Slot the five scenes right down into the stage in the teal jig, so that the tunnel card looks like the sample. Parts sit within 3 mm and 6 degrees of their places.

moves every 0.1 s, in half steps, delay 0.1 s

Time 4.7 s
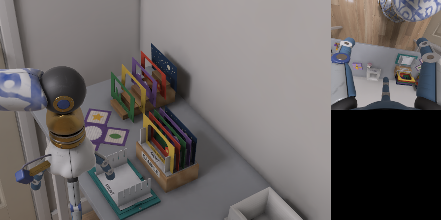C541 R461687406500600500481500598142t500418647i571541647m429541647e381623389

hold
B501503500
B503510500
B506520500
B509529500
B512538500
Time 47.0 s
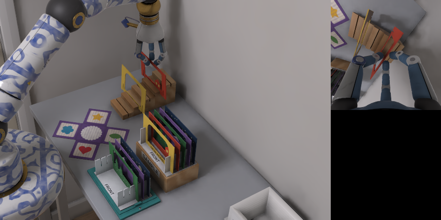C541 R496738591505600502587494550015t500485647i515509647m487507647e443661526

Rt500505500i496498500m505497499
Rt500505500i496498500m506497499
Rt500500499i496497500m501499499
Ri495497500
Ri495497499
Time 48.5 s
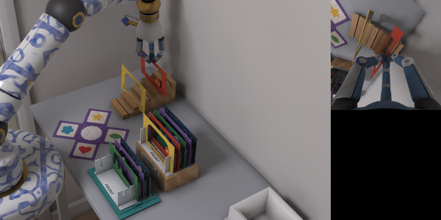C541 R496735591505600503587494550000t500491646i507504646m495504646e443660526

R496404482
R492398464499500502500
R486406442
R481428419
R476450402496500503500
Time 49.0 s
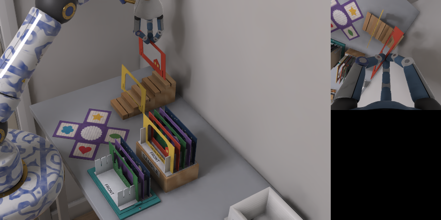C541 R494711581505600503586494550000t500491646i506504646m495504646e439651519

R475472392
R473486387495500504500
R472496384
R473500387496500503500
R471500386496500503500
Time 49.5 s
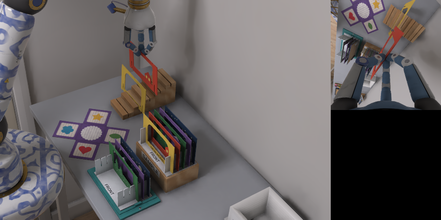C541 R488706553504600501586496550000t500491646i506504646m495504646e428633500

R471500386496498503500
R471500386496498503500
R473500387496500503500m510491493
R473500387495500504500
R471502386
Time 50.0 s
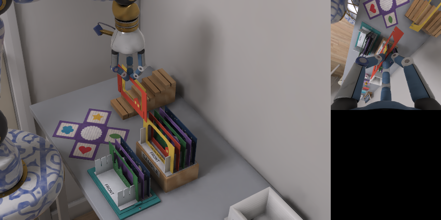C541 R481706524503600498586498551000t500491646i506504646m494504646e413625483

R473508387
R473518392496500503500
R477544405
R481568423
R487578449
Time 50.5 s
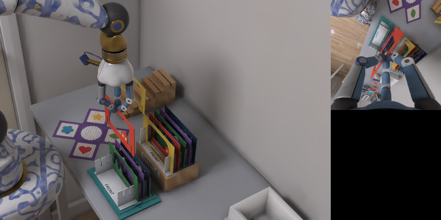C541 R475712496501600497586501552000t500491646i506504646m494504646e401623474

R493576476497498501500i490491493
R498566492
R499550497
R500530500
R500518500
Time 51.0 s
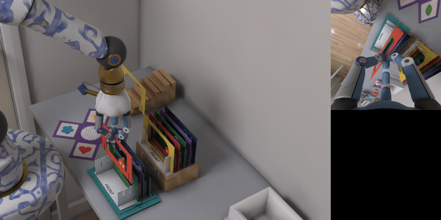C541 R474729491501600496585502553000t500491646i507504646m494504646e406624475

R500510500
R500506500
hold
hold
hold
R500504500501502498500
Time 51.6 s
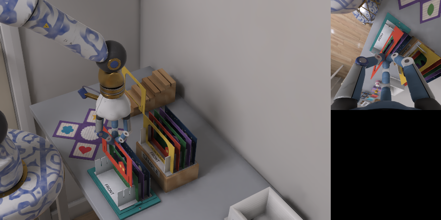C541 R474731491501600496585502552000t500491646i507504646m494504646e407624476

R498510499501504498500
R498516499501504498500
R500522500
R500528500
R500532500
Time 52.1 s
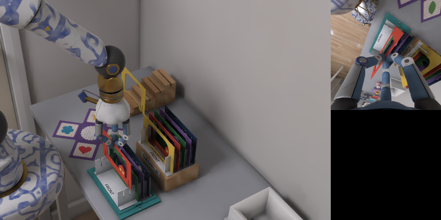C541 R474735492502600496586500551000t500491646i507504646m494504646e409624476

R498532499
R500532500
R500532500
R498532499
R498526499
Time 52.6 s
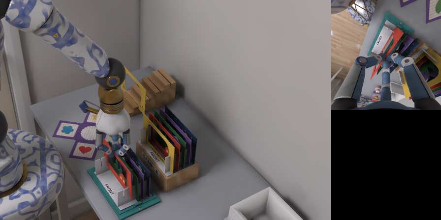C541 R474744492502600496586500551000t500491646i507504646m494504646e414625479

R500520500
R500514500
R500510500
hold
Rt500511494m509491493
